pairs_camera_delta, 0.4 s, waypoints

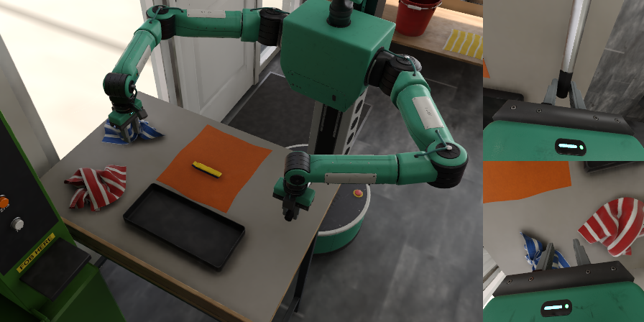R -370 -90 1432, -1 66 75, -50 65 -57, 39. L 150 158 1292, 0 66 75, 89 35 -31, 24. Base. Camera 1941, 0 -66 -75

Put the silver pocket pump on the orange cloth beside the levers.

R: position x=+0 y=+0 z=+0 | L: position x=-65 y=-41 z=+26 rotation rx=+0.3 ry=-18.0 rz=-20.4 grip=-24 | base forward=+0 left=+0 turn_left=+0.0
